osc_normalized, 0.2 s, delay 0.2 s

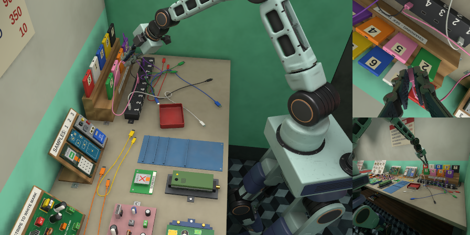R 535 -493 237, 54 -32 -78, -31 78 -53, 11. Base. Camera 547 647 1044, -13 -69 -71, -98 18 0

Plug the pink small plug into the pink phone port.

[0.090, -0.159, 0.055, 0.303, -0.228, -0.260, 1.00, 0.000, 0.000, 0.000]
